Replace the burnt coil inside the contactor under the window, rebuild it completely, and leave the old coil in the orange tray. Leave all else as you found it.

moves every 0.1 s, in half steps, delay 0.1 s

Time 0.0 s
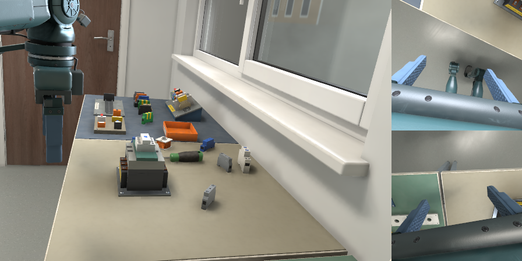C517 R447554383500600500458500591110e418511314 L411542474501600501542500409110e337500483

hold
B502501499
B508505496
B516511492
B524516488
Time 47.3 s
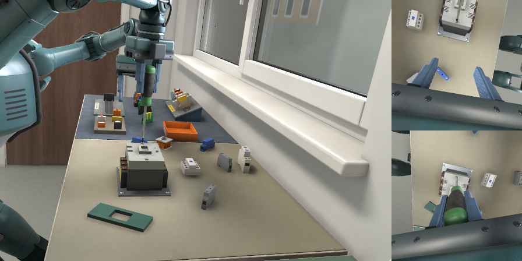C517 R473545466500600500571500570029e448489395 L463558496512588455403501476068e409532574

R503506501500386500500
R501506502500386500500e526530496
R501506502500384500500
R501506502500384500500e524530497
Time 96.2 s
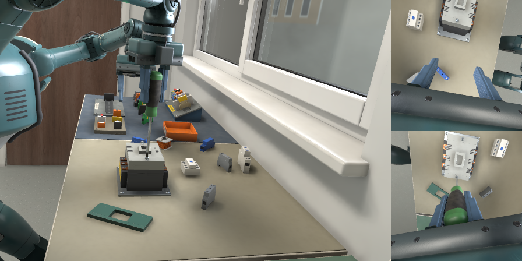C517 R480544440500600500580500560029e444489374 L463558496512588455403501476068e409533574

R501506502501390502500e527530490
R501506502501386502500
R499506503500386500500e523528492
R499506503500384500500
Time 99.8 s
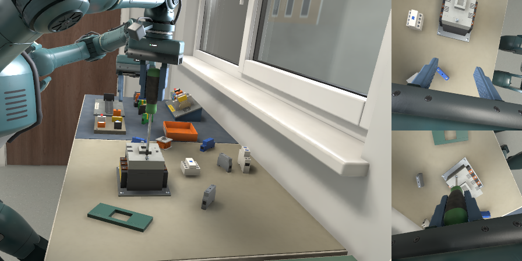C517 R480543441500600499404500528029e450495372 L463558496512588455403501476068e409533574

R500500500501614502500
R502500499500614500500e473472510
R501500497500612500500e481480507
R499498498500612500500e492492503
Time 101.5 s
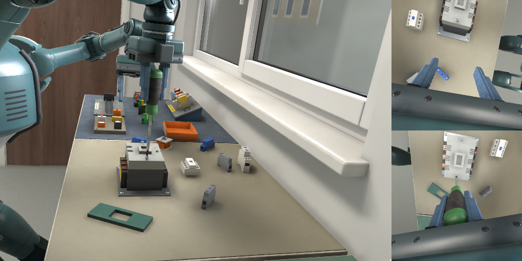C517 R480543440500600500581500558029e443488374 L463558496512588455403501476068e409533574

R501506502500410500500
R501506502500390500500
R501506502500386500500e525528491
R501506502500386500500
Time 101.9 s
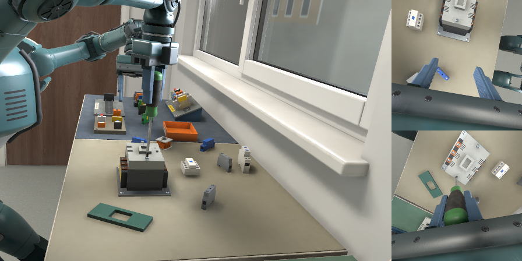C517 R480544440500600500537500593029e448494372 L463558496512588455403501476068e409533574

R501506502500386500500e523528495
R501506502500384500500
R500506500500384500500e521528496
R500506500501386502500
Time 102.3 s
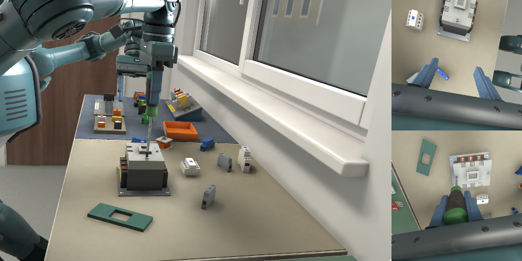C517 R480544441500600500454500589029e453499371 L463558496512588455403501476068e409533574

R498506501500386500500e518528498
R498506501500386500500
R498506501500384500500e516526499
R500506500501384502500
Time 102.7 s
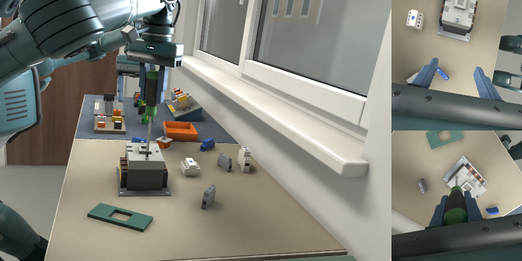C517 R480544441501600500403501522029e457505371 L463558496512588455403501476068e409533574

R500506500500386500500e514524500
R499506498500386500500
R499506498500386500500e507512500
R499506498498384501500e502504499
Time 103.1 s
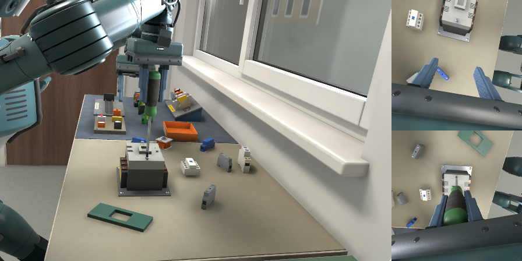C517 R479544441500600500420500440029e460510371 L463558496512588455403501476068e409533574

R499506498498384501500e503506501
R500506500500386500500e502502499
R502506499500386500500e501502497
R502506499500384500500e499500498
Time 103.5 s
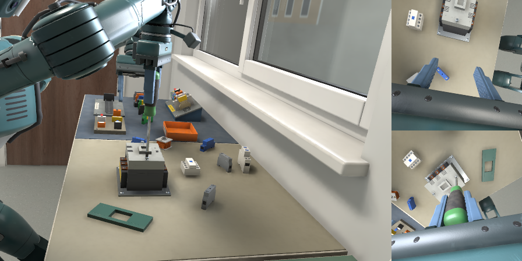C517 R479544441500600500494500400029e460510371 L463558496512588455403501476068e409533574

R502506499500392500500
R500506500500434500500
R500506500500476500500
Re499498498
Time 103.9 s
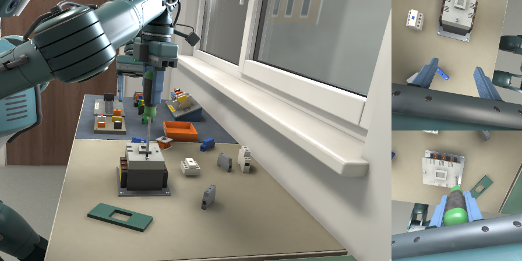C517 R480544440500600500560500420029e460512371 L463558496512588455403501476068e409533574

hold
hold
R500492500 L510510475508500502527
R502476499 L519518448518500505500
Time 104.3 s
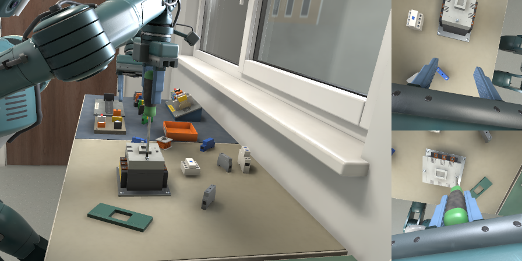C517 R479544440500600500562500422029e460511370 L463558496512588455403501476068e409533574

R504460491500504500500e485472502 L527522426523500507500e586462434
R505458478500510500500e476464492 L530524417528498506500e593456415
R510470456500520500500e476478470 L531528411529498505500e592460399
R518488434500530500500e479496452 L532528409528500506500e585468387
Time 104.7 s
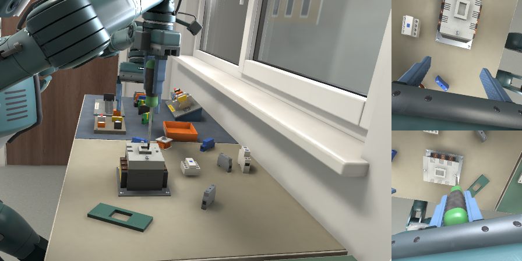C517 R480537438500600500559500420029e457506370 L469563481507595470403500476095e427525560

R520498423501534502500e472494444 L532526409528500506500e576474376
R519500422500536500500e468494447 L530524412528500506500e561480372
R518498424500536500500e473502451 L525522427524500504500
R520498423498534501500e478510455 L520516445518500503500
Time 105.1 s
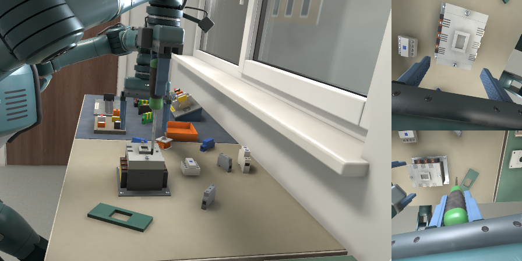C517 R484535423500600500538500407029e451505359 L476569461502600492403500475095e443519534

R520498423498534501500e476506458 L511508469
R519500426500534500500e469498463
R516498440499530498500e472498471 L498500501500500500500
R512498455499522498500e483502480 L498500501
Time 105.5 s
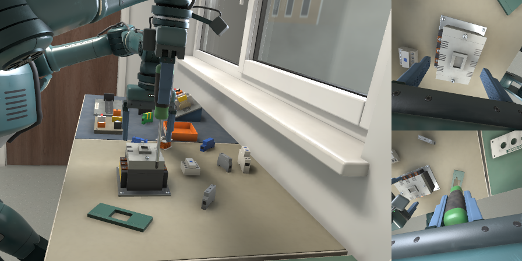C517 R489535406499600500512501401029e445506349 L479571453501600500403501475095e447519522

R506498475
R503498493500502500500
R501500502
hold
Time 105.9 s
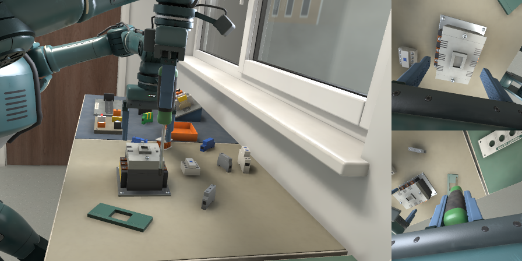C517 R491535399500600500502500400029e443506346 L478571453500600500403501475095e447519522

hold
hold
L499510498499502498500
L496522498
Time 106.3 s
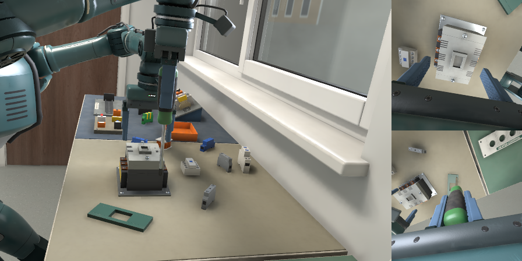C517 R491535399500600500502500400029e443506346 L478571453501600500403501476095e447519522

L497536499
L500544500
L500540500
L500530500
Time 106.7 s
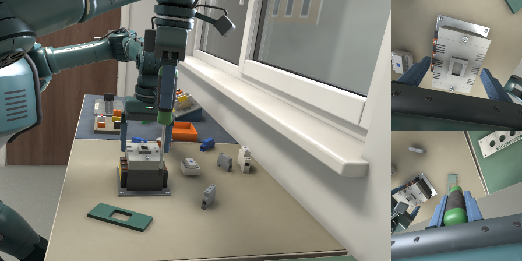C517 R491535399500600500502500400029e443506346 L478580453501600500403501476095e448522522

L500516500
hold
L500500500
hold
L500500500500500500482
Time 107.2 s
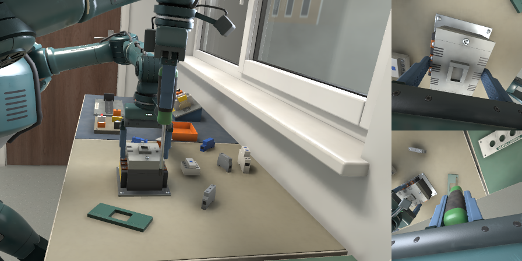C517 R491535399500600500502500400029e443506346 L478583453501600500403501476095e449525523

hold
hold
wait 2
L500496500
L500492500500500500490
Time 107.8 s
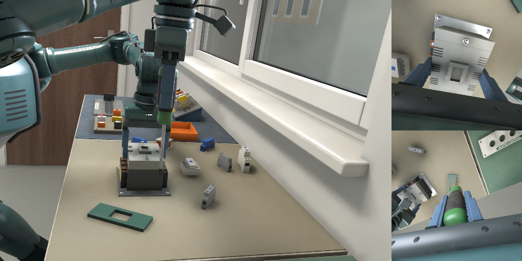C517 R491535399500600500502500400029e443506346 L478583453501600500403501476084e449525523

L500490500
L500492500
L500492500
L500488500
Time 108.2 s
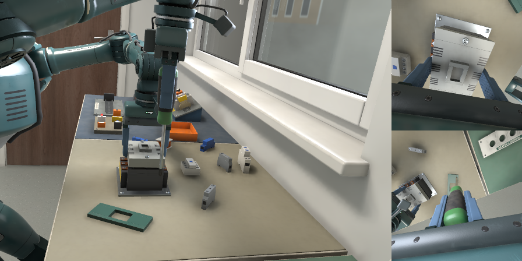C517 R491535399500600500502500400029e443506346 L478581453501600500403501476084e449524523

hold
hold
hold
L500470500e494480499
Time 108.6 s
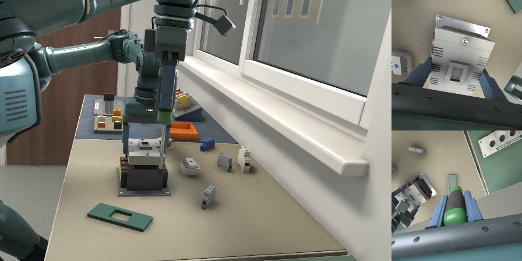C517 R491535399500600500502500400029e443506346 L478580453501600500403501476083e448523522

L496442505e489468502
L476446529e481472533
L453468561e471480566
L439484576500500500500
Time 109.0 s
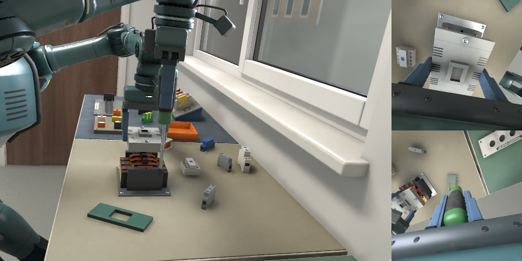C517 R491535399500600500502500400029e443506346 L476571455501600500403501476083e446519525

L434494580
L433500581
L434504580
L441518571e451510572
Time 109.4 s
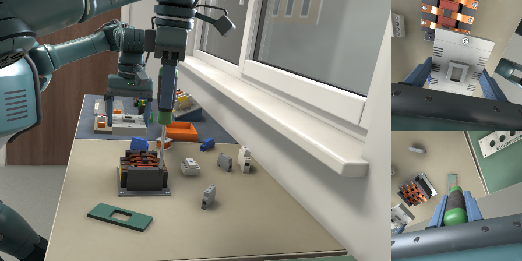C517 R491535399500600500502500400029e443506346 L462569473502600500403502476083e437518544

L452540559e459518559
L474570533e484532534
L492592510e506542513
L499596498e515544502
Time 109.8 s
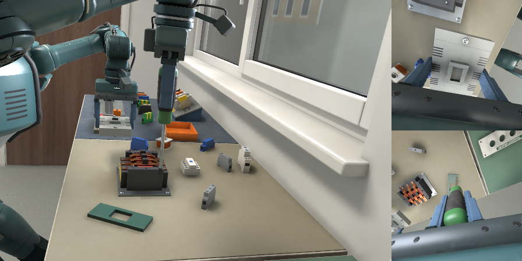C517 R490535400500600500502500400029e443506346 L452578485502600500403501476083e429522557

L499584498e515540498
L498558501e509528499
L500534500
L500514500
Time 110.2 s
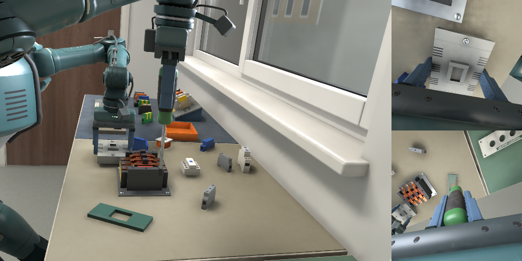C517 R491535400500600500502500400029e443506346 L452597485501600500403501476083e432531557

hold
hold
L500500500
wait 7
L500500500500500500512
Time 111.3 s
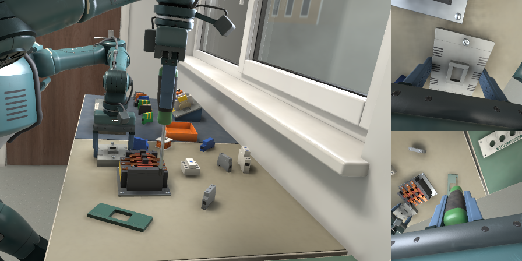C517 R491535399500600500502500400029e443506346 L452598485501600500403501476083e432532557

hold
hold
hold
L500494500
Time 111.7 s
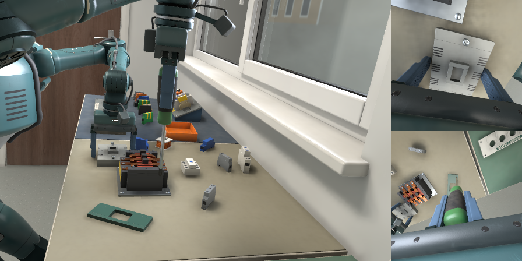C517 R491535399500600500502500400029e443506346 L452598485501600500403501476095e432532557

L500472500
L500448500
L500424500
L502410499
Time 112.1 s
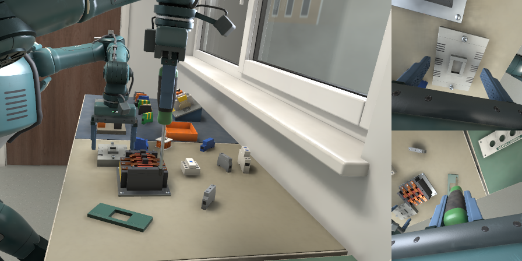C517 R491535399500600500502500400029e443506346 L452590485501600500403501476095e431529557

L508414490
L520430475e510460470
L540466451e532472449
L554500432e550492430
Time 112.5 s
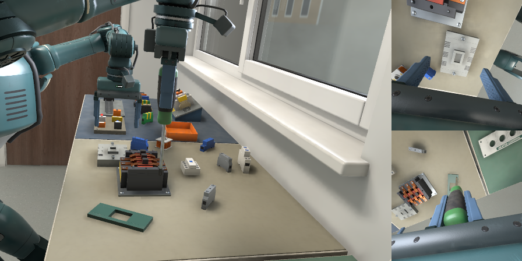C517 R491535400500600500502500400029e443506346 L455573481501600500403501476095e431521554

L562516425e553504424
L562516425e548506422
L562516425e542508421
L558516428e536510423
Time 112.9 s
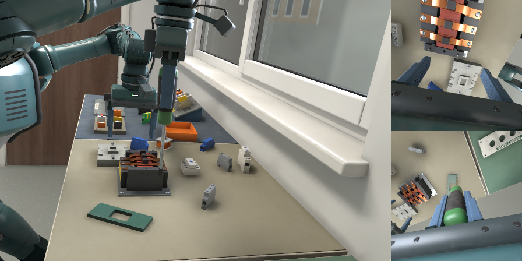C517 R491535399500600500502500400029e443506346 L468575465501600500403501476095e442520538

L550514440
L536510456
L518506479
L506502494
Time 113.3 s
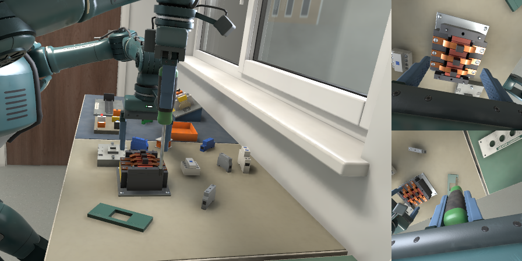C517 R491535399500600500502500400029e443506346 L478578453501600500403501476095e448522523

hold
hold
L500512500500500500460
L498522501500500500460
L498524501500500500460
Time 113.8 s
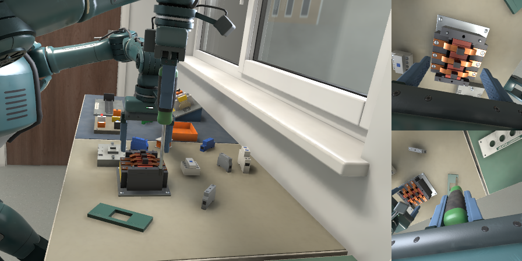C517 R491535399500600500502500400029e443506346 L478579453501600500403501476094e448523522

L500520500500500500460
L500512500500500500460
L500502500499500498460
L500500500499500498466
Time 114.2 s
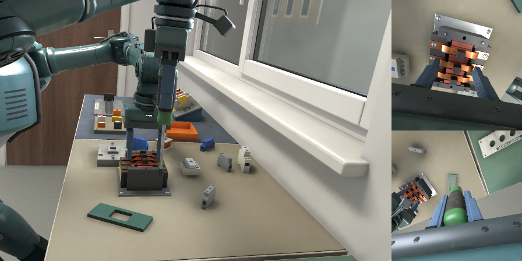C517 R491535399500600500502500400029e443506346 L478583453501600500403501476058e449525522

L500500500500500500500
L500500500
L500500500500500500479
hold
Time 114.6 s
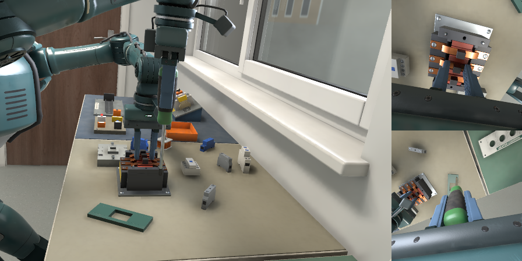C517 R491535399500600500502500400029e443506346 L478583453502600500403501476024e449525523

hold
L500500500500500500495
L500498500
L500488500
L500474500
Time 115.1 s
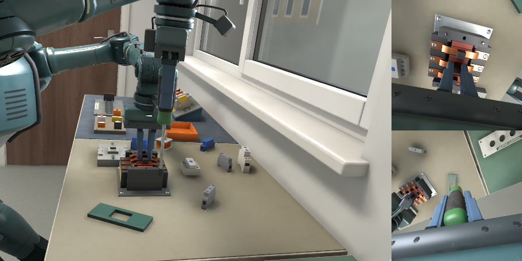C517 R491535399500600500502500400029e443506346 L478583453502600500403502476013e449525523

L499452503
L501432509e487464501
L505444537e483470525
L507472571e479490556
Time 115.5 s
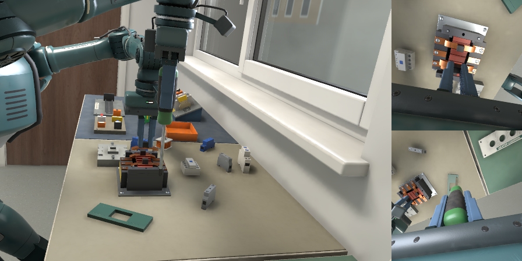C517 R491535399500600500502500400029e443506346 L478573454502600500403502476013e447520523

L508492592e475504573
L509500596e472508575
L508520583e476516563
L506544565e483526548
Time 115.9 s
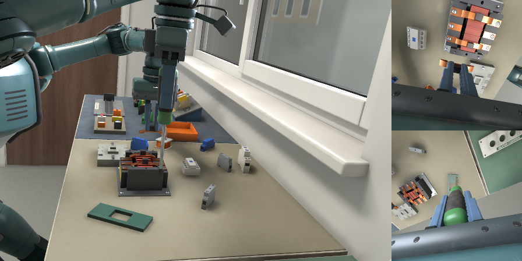C517 R491535400500600500502500400029e443506346 L480569472502600499403502476013e442520538

L503568538e493532530
L501584513
L500588500
L499580498
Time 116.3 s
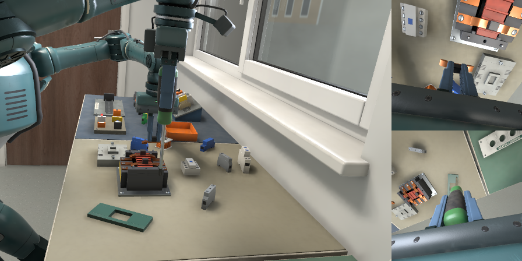C517 R491535399500600500502500400029e443506346 L481583481502600500403502476013e440527545

L500558500
L500534500
L500516500
hold
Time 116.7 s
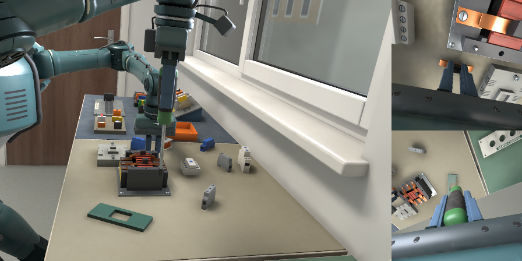C517 R491535399500600500502500400029e443506346 L481597481502600500403502476013e441534545

hold
L500500500
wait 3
L500500500500500500532
hold
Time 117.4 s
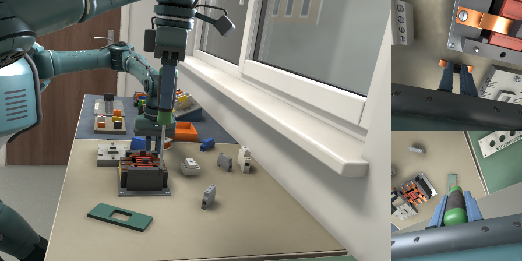C517 R491535399500600500502500400029e443506346 L481597481502600500403502476013e441534545

hold
hold
hold
hold
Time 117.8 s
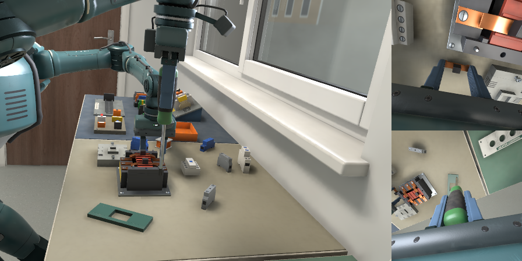C517 R491535399500600500502500400029e443506346 L481597481502600500403502476045e441534545

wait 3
L500482500
L500456500
L502430499
L500412500
